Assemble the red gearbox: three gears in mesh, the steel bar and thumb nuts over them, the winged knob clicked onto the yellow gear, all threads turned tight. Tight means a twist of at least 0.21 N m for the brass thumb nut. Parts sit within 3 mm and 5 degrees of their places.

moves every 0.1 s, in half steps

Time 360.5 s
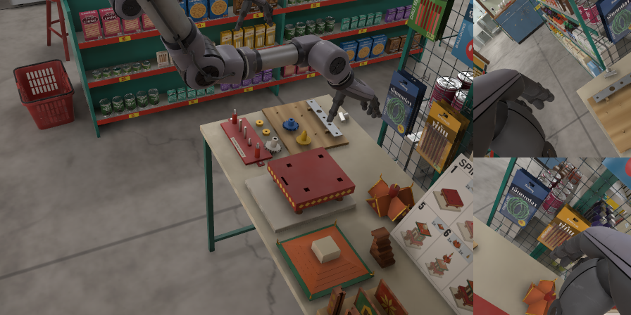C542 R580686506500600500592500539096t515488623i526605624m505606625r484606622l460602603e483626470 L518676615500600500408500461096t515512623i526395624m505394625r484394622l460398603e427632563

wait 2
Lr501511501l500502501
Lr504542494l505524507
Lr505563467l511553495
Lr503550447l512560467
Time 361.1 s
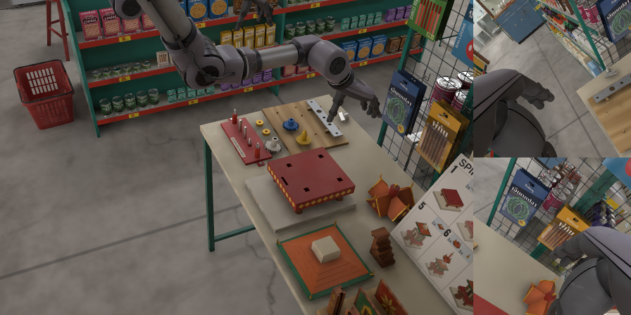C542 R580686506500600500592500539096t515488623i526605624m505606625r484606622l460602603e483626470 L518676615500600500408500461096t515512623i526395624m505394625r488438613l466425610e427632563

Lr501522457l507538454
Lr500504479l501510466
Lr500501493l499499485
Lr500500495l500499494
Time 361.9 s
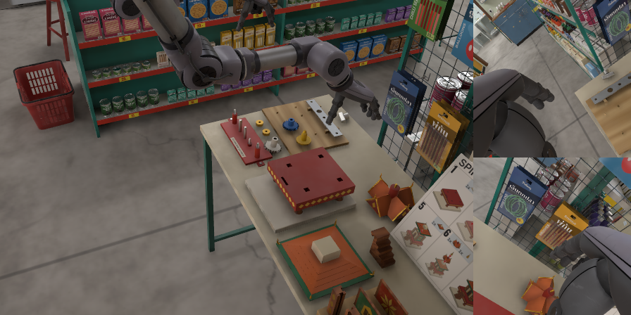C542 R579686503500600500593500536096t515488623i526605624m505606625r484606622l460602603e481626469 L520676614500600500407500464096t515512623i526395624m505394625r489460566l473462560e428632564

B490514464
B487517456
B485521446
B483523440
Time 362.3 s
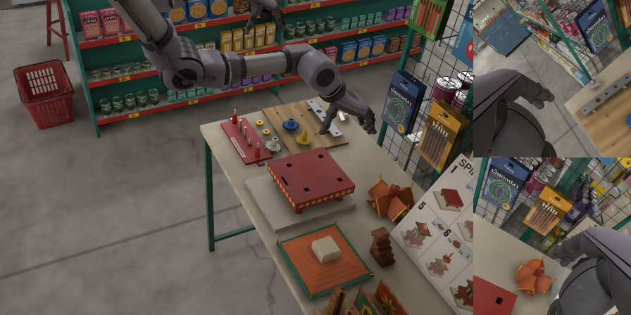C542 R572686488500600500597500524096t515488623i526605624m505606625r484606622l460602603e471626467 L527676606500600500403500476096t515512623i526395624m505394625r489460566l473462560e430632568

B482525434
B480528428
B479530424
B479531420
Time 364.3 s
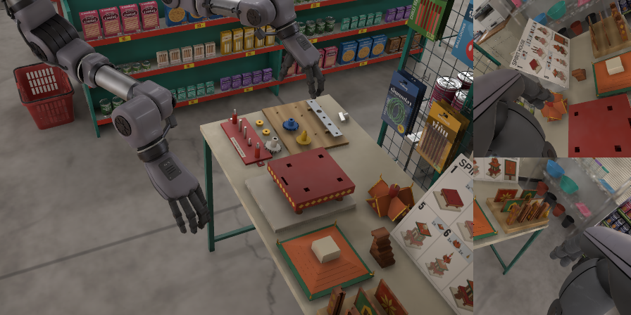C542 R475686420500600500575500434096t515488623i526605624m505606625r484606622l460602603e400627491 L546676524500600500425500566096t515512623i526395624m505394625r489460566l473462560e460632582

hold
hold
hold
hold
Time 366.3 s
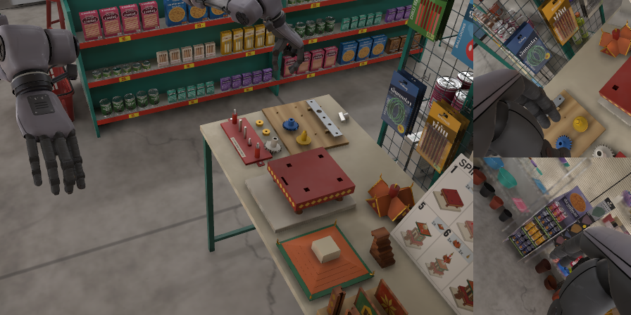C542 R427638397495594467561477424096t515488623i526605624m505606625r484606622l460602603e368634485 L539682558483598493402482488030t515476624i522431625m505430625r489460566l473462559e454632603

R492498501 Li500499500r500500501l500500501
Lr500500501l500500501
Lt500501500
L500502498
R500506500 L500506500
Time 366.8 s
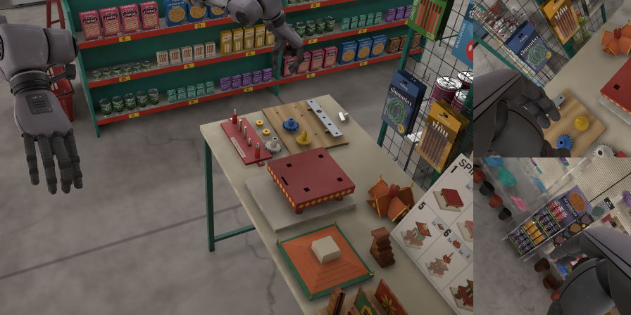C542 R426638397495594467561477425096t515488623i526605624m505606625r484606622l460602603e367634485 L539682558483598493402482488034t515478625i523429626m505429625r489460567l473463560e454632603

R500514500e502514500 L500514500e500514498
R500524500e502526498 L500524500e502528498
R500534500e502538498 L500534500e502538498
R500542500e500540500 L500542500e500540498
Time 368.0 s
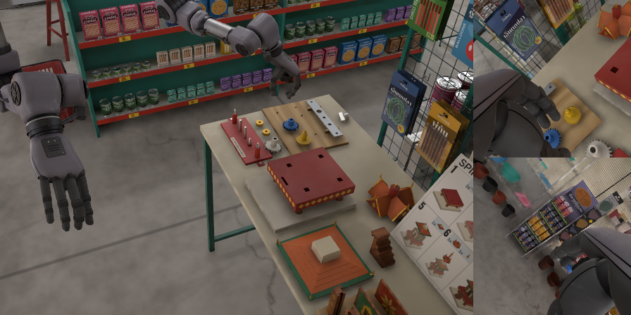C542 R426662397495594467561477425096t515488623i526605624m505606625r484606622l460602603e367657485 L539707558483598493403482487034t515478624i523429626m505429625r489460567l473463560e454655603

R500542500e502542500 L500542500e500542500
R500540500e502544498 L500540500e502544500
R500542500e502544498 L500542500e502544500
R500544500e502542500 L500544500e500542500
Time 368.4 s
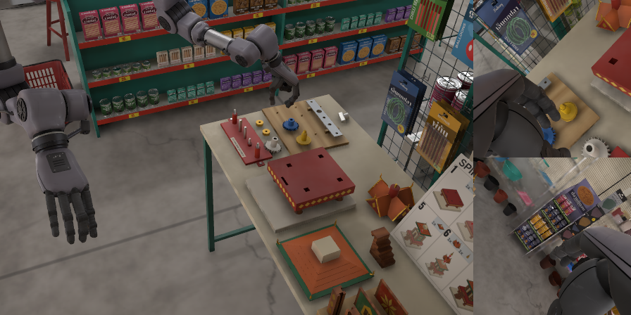C542 R426671397495594467561477425096t515488623i526605624m505606625r484606622l460602603e367666485 L539716558483598493403482487034t515478624i523429626m505429625r489460567l473463560e454664603

R500542500e500542500 L500542500e500542500
R500542500e502544500 L500542500e500544500
R500544500e500544500 L500544500e500544500
R500546500e500544500 L500546500e500544500
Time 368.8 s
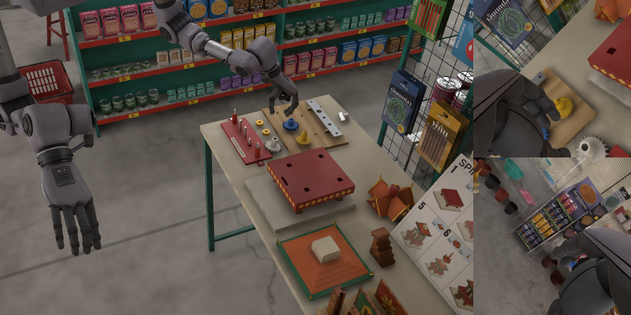C542 R427680397495594467561477425096t515488623i526605624m505606625r484606622l460602603e367675485 L539725558483598493403482487034t515478624i523429626m505429625r489460567l473463560e454673603

R498542500e500542500 L500542500e500542500
R500540500e502542500 L500540500e500542500
R500542500e502544500 L500542500e502544500
R500542500e502542500 L500542500e500542500
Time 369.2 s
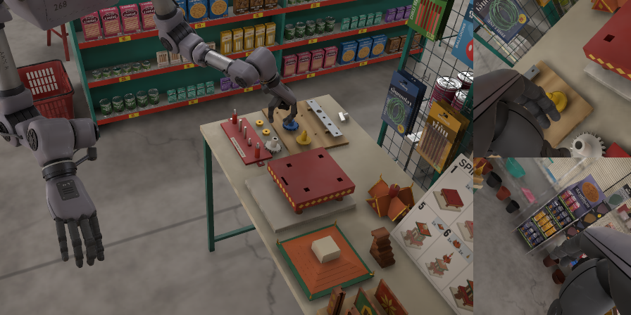C542 R426689397495594467561477425096t515488623i526605624m505606625r484606622l460602603e367684485 L539734558483598493403482487034t515478624i523429626m505429625r489460567l473463560e454682603

R500542500e502542498 L500542500e502542500
R500534500e504542496 L500532500e502542502
R500520500e506534496 L500522500e502534504
R500512500
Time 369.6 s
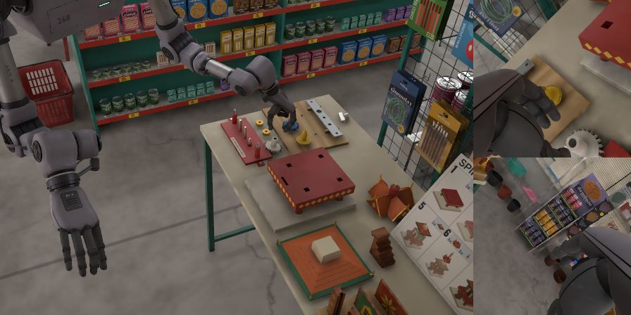C542 R426696397495594467561477424096t515488623i526605624m505606625r484606622l460602603e367692485 L539741558483598493402482487034t515478624i523429626m505429625r489460567l473463560e454690603

L500504500
R500502500
hold
hold
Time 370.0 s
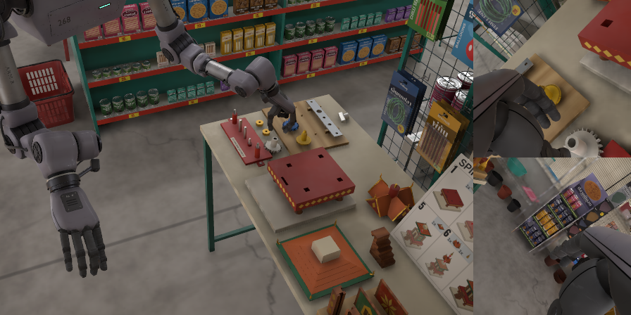C542 R426696397495594467561477425096t515488623i526605624m505606625r484606622l460602603e367693485 L539741558483598493403482487034t515478624i523429626m505429625r489460567l473462560e454691603

L498512498
L496524496500502500500
L494538494
L494542494
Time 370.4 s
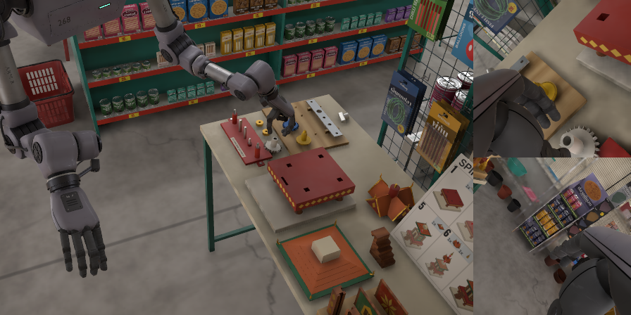C542 R426696397495594467561477425096t515488623i526605624m505606625r484606622l460602603e367693485 L539745558483598493402482488034t515478624i523429626m505429625r489460567l473462560e453691602

L494542496
L494536498
L494526498
L496518498
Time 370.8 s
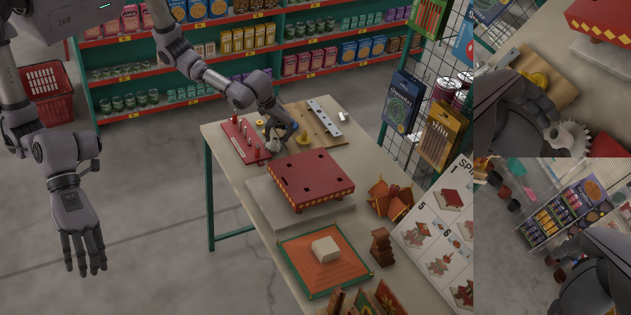C542 R426696397495594467561477425096t515488623i526605624m505606625r484606622l460602603e367693485 L537753557483598493402482488034t515478624i523429626m505429625r489460567l473463560e451692599

hold
L500504500
hold
hold
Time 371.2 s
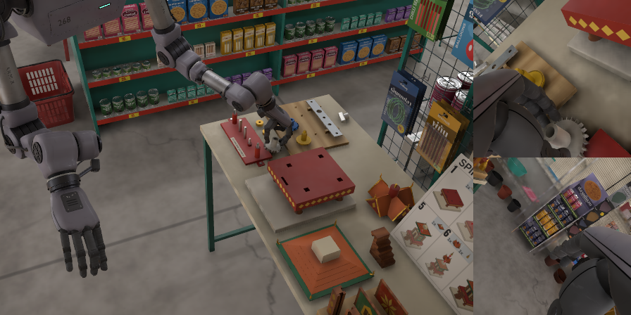C542 R426696397495594467561477425096t515488623i526605624m505606625r484606622l460602603e367693485 L537754557483598493402482488034t515478624i523429626m505429625r489460567l473462560e451692599

Lt500498500i500502500m500502500
Lt500495500i499506500m500505500
Lt500495500m500505500
Lt500495500i499506500m500505500
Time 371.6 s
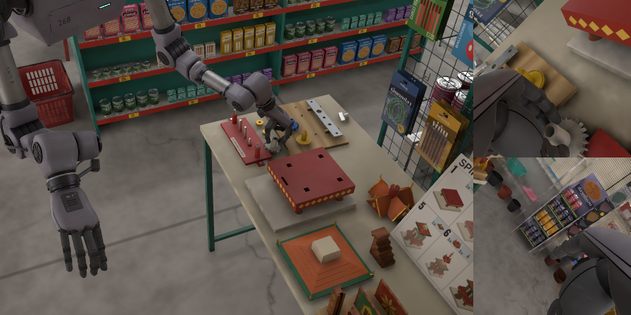C542 R426696397495594467561477425096t515488623i526605624m505606625r484606622l460602603e367693485 L537754557483598493402482488024t515473624i522434626m505434625r489460567l473463560e451692599

Lt500495500i499506500m500505500
Lt500496500i499506500m500505500
Lt500496500i499506500m500505500
Lt499500500i500502500m500505500
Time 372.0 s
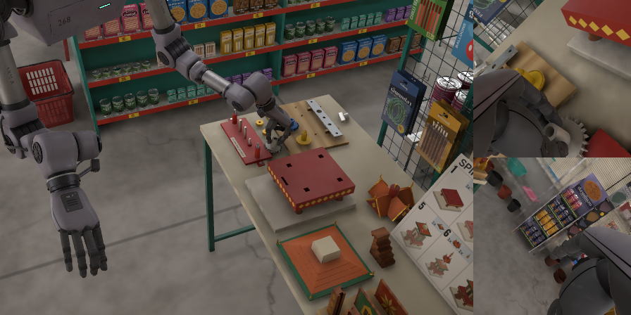C542 R426696397495594467561477425096t515488623i526605624m505606625r484606622l460602603e367693485 L537754557483598493402482488016t515470625i522439626m505439626r489460567l473463560e451692599

Li500501499m500505500
Lt501493498i500505498m500502499r500500499l500500499
Lt502484495i499508497m500504497r500500497l500500497
L500500500t502481494i499509497m500505496
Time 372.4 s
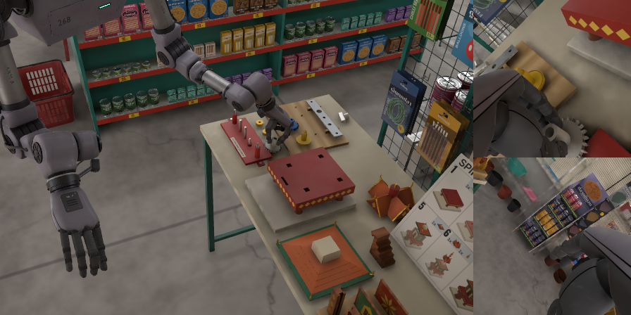C542 R426696397495594467561477425096t515488623i526605624m505606625r484606622l460602603e367693485 L537754557483598493402482488013t515469624i522441625m505440625r489460565l473462558e451692599

L500498500t502483495m500506497r500500497l500500497
L500488500i499509497m500507497r500500497l500500498
L500476502i499510497r500500497l500500498
L496472502500502500500r500500497l500500498
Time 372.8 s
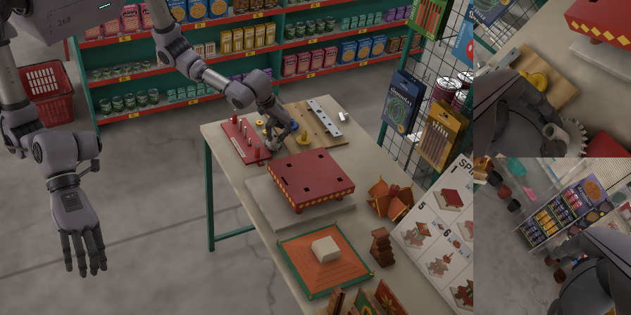C542 R426696397495594467561477425096t515488623i526605624m505606625r484606622l460602603e367693485 L537751557483598493402482488013t515468624i521441625m505440625r489460561l473462555e451692600

L488472507500504498500t502483495r500500497l500500498
L465462522502508494500m500508497l500499498
L441450542501514490500r500499497l500499498
L421448555503520486500t503481494i499511496l500499498
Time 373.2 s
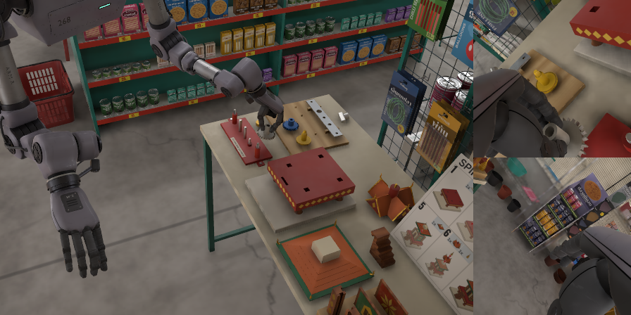C542 R426696397495594467561477425096t515488623i526605624m505606625r484606622l460602603e367693485 L529742563488599495401488495012t515468624i521441626m505440625r488459557l473462553e445691609

L414454560503524484500t503479493i499512496m500509496
L410464560505524486500r500499499l500499499
L414474558505522488500m500510495
L435490544503514492500r500498499l500499499
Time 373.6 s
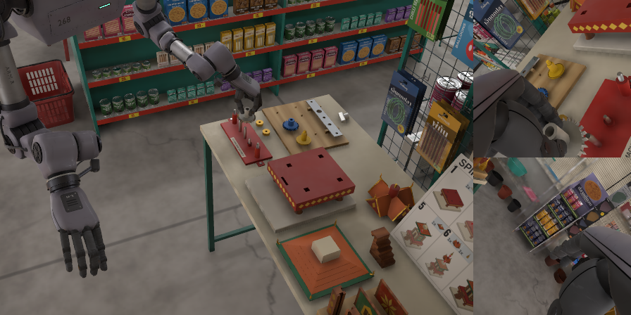C542 R426696397495594467561477425096t515488623i526605624m505606625r484606622l460602603e367693485 L511735575498600500401498511012t515468624i521441626m505441625r488458556l472461551e428682630

L460502529500508496500
L483508511500504498500
L494510504
L498514500
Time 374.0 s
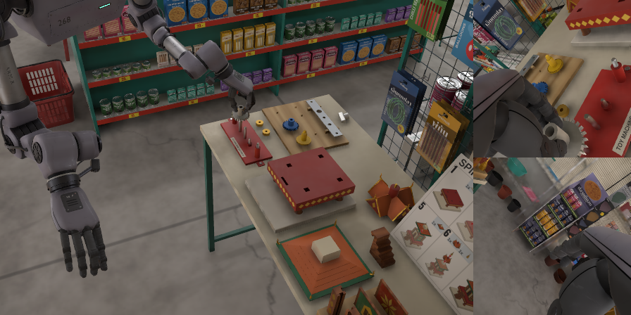C542 R426696397495594467561477425096t515488623i526605624m505606625r484606622l460602603e367693485 L508737578500600500401500513012t515468624i521441626m505441625r488457556l472460551e423678635

L500514500
L500510500
hold
hold
hold
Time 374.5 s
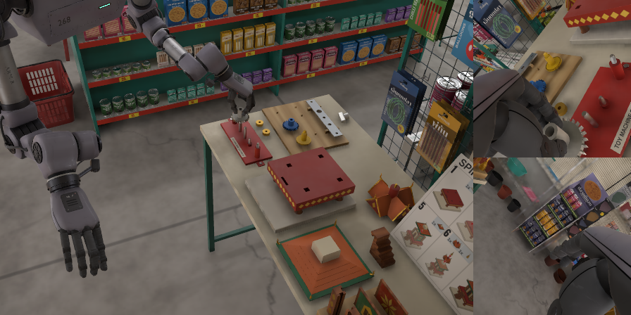C542 R426696397495594467561477425096t515488623i526605624m505606625r484606622l460602603e367693485 L508739578500600500401500513012t515468624i521441626m505441625r488457556l472460551e422678634

L500500498496500498500
L502502498490500495500
L500506498488500495500
L500510500
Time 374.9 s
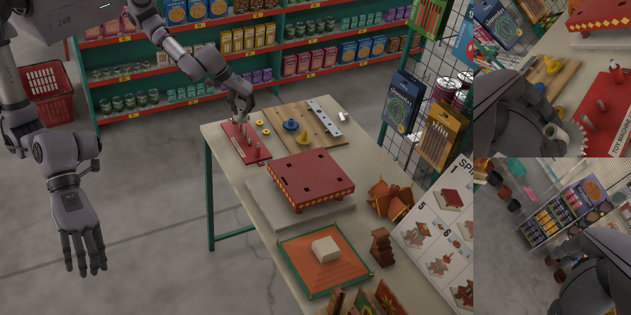C542 R426696397495594467561477425096t515488623i526605624m505606625r484606622l460602603e367693485 L508740577502600494401503513012t515468624i521441626m505441625r488457556l472460551e422677636

L500510498
L500510498
L500512500
L500512502
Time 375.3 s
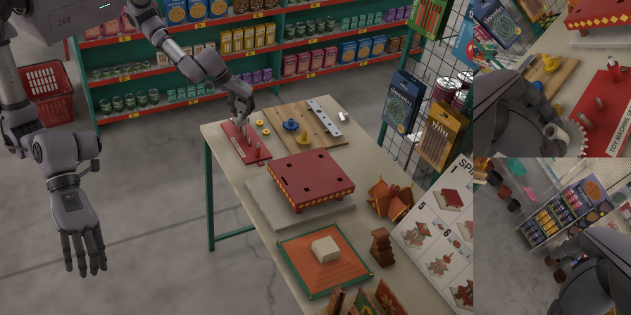C542 R426696397495594467561477425096t515488623i526605624m505606625r484606622l460602603e367693485 L508742577502600494401503513012t515468624i521441626m505441625r488457556l472460551e421677635

L500512500
L500512500
L500512500
L500512500
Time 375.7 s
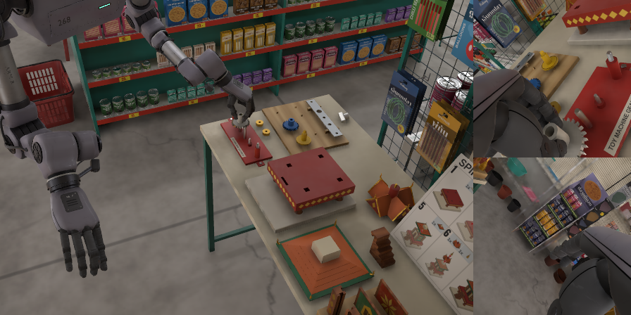C542 R426696397495594467561477425096t515488623i526605624m505606625r484606622l460602603e367693485 L508744577502600494401503513012t515468624i521441626m505441625r488457556l472460551e421678634

L500512500i499513495m500509496
L500512500
L500510500
L500510500
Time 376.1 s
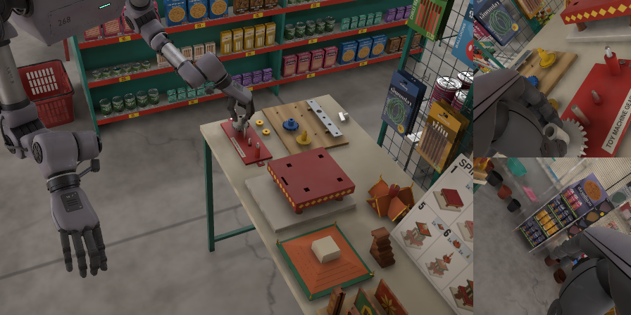C542 R426696397495594467561477425096t515488623i526605624m505606625r484606622l460602603e367693485 L508747577502600494401503513012t515468624i521441626m505441625r488457556l472460551e420679633

L500512500
L500512500
L500512500
L500512500
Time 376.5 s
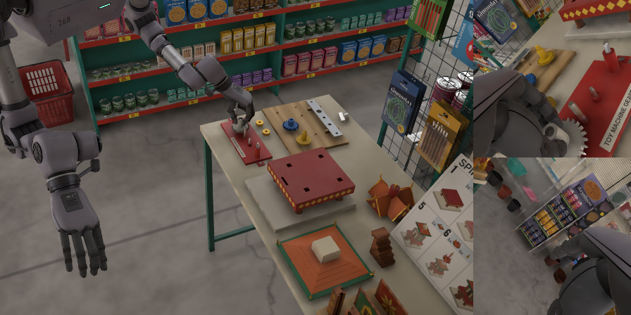C542 R426696397495594467561477425096t515488623i526605624m505606625r484606622l460602603e367693485 L508749577502600494401503513012t515468624i521441626m505441625r488457556l472460551e420680632

L500512500
L500512500
L500510500
L500512500
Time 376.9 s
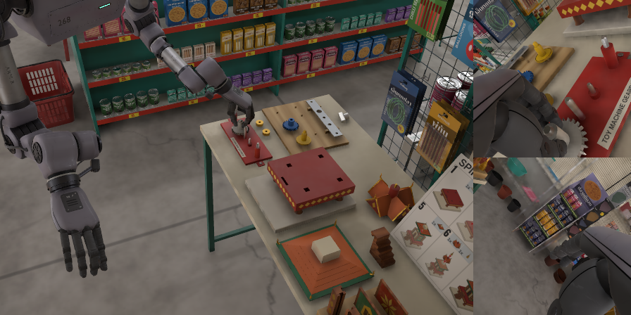C542 R426696397495594467561477425096t515488623i526605624m505606625r484606622l460602603e367693485 L508752577502600494401503513012t515468624i521441626m505441625r488457556l472460551e420680631

L500510500
hold
hold
Lt503482494i499511496m500507497
Lt501492498i500505499m500503499
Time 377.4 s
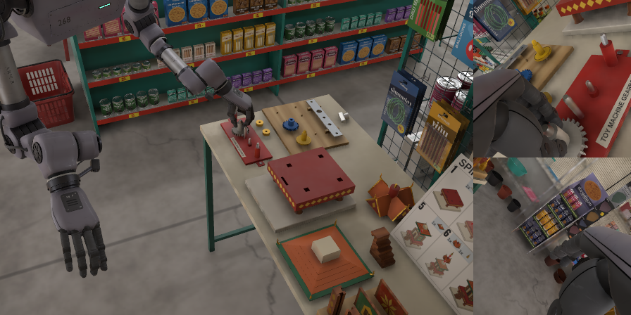C542 R426696397495594467561477425096t515488623i526605624m505606625r484606622l460602603e367693485 L508753577502600494401503513012t515468624i521441626m505441625r488457556l472460551e420681630

Lt500501500i500499500m500499500
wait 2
Lt500500499i500499500m500499500
Lt500502500i500498500m500498500
Lt500506500i501493500m500494500r500501502l500501502
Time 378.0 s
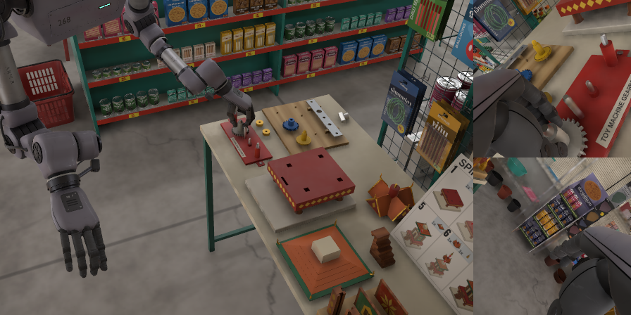C542 R426696397495594467561477425096t515488623i526605624m505606625r484606622l460602603e367693485 L508753577502600494401503513018t515471624i522438626m505438625r488457556l472460551e420681630

Lt500509500i501490499m500491500r500502506l500501504
Lt500506500m500492500r500503506l501502505
Lr500502507l500501505
Li500498500r500501505l500501504
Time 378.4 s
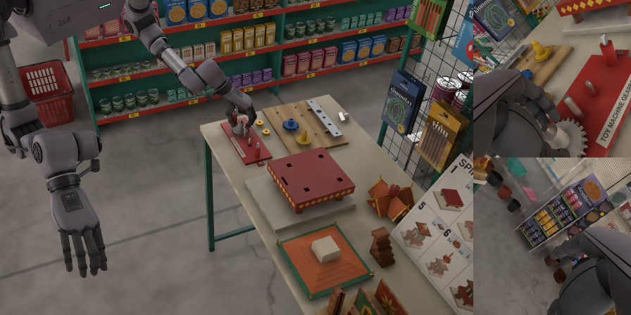C542 R426696397495594467561477425096t515488623i526605624m505606625r484606622l460602603e367693485 L508753577502600494401503513034t514478624i523429625m505429625r489460563l473462557e420681630

Ll500500503
hold
L500498500r500500501l500500501
L500494500
L500492500
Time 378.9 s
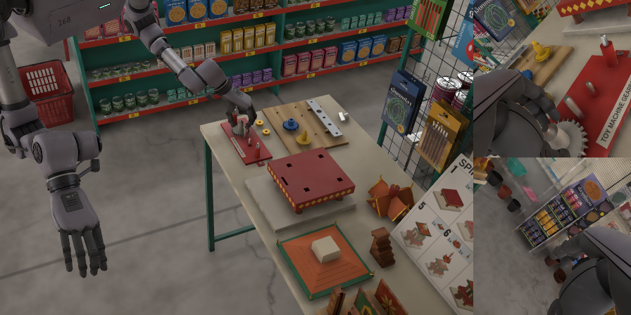C542 R426696397495594467561477425096t515488623i526605624m505606625r484606622l460602603e367693485 L508752577502600494401503513035t514478624i523429625m505429625r489460566l473462559e420681630

L500484500
L500474500
L500458500
L502444500
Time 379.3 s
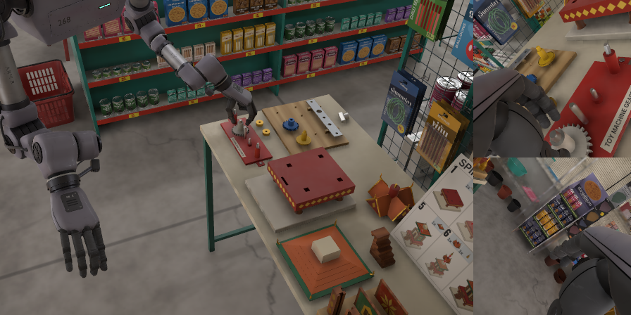C542 R426696397495594467561477425096t515488623i526605624m505606625r484606622l460602603e367693485 L508747577502600494401503513035t514478624i523429625m505429625r489460566l473462559e420679633

L508446501500498500500
L516464503
L544470503502494502500
L574470505502488502500
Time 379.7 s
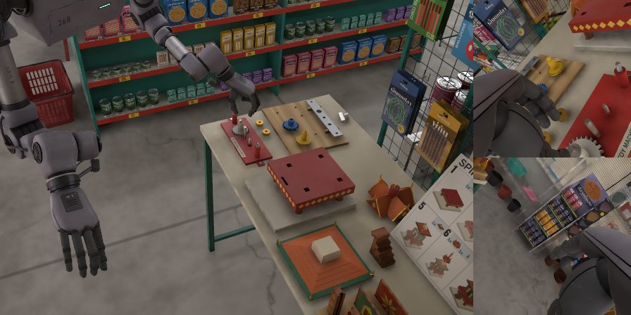C542 R426696397495594467561477425096t515488623i526605624m505606625r484606622l460602603e367693485 L512738578502600494401502511035t514478624i523429625m505429625r489460566l473462559e426677637

L601474508504484502500
L609484511504482502500
L607494511504480502500
L607500511506480502500
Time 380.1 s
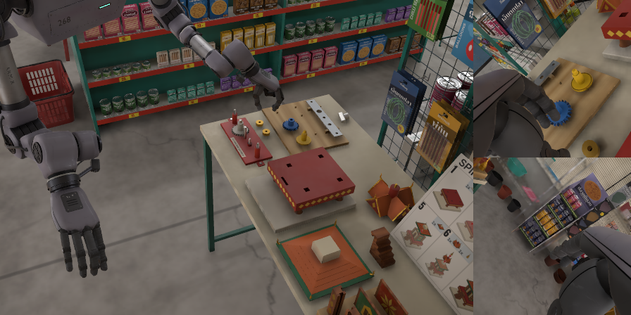C542 R426696397495594467561477425096t515488623i526605624m505606625r484606622l460602603e367693485 L533735580501600497400501498035t514478624i523429625m505429625r489460566l473462559e447678635

L603510509506482502500
L593520508504486502500
L565524506502492500500
L532522502502496498500
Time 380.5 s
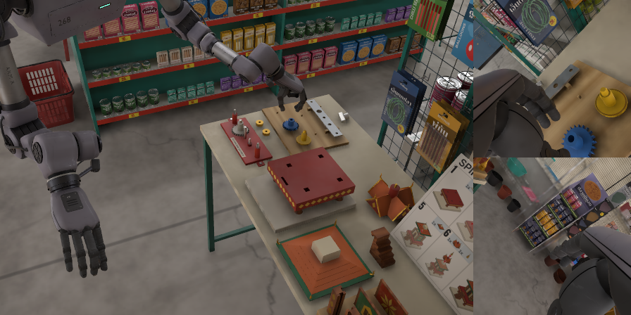C542 R427696397495594467561477425096t515488623i526605624m505606625r484606622l460602603e367693485 L552737582499600499401499488035t514478624i523429625m505429625r489460566l473462559e459681625

L510518499
L502512500502498500500
L500506500
hold
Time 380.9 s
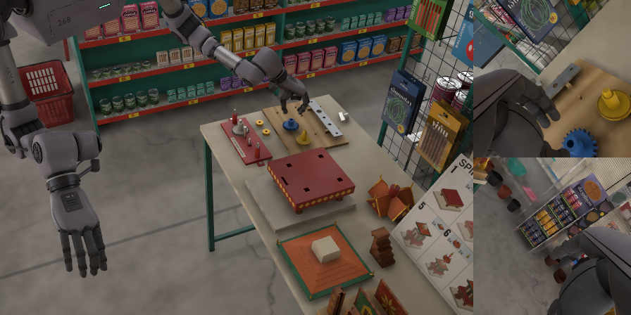C542 R426696397495594467561477425096t515488623i526605624m505606625r484606622l460602603e367693485 L554740582500600500401500487035t514478624i523429625m505429625r489460566l473462559e460683622

L498502500
hold
hold
L500508500
L498518500498500498500
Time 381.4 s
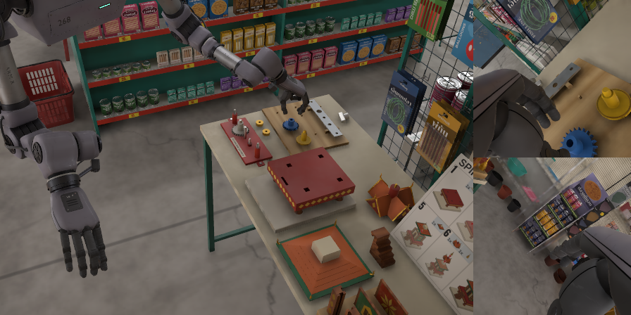C542 R426696397495594467561477425096t515488623i526605624m505606625r484606622l460602603e367693485 L553741582500600500401500487035t514478624i523429625m505429625r489460566l473462559e459683622

L498530500
L498536500
L500536500
L500532500
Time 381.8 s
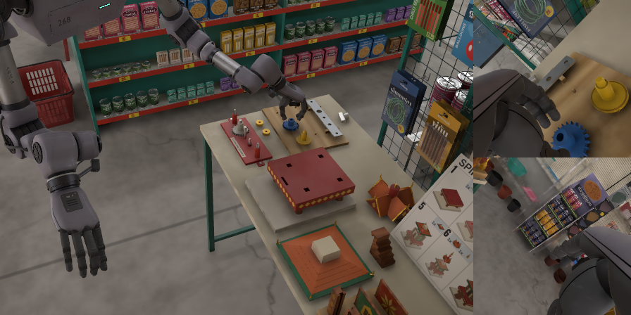C542 R426696397495594467561477425096t515488623i526605624m505606625r484606622l460602603e367693485 L553748582500600500401500487035t514478624i523429625m505429625r489460566l473462559e458685619

L500522500
L500516500
hold
hold
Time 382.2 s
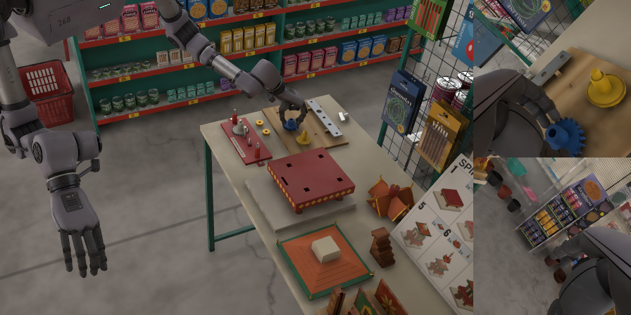C542 R426696397495594467561477425096t515488623i526605624m505606625r484606622l460602603e367693485 L553751582500600499401500487035t514478624i523429625m505429625r489460566l473462559e457686617

hold
Lt501497500i500502500m500503500
Lt501495500i500504500m500505500
Lm500505500
Lt500496500i500504500m500505500
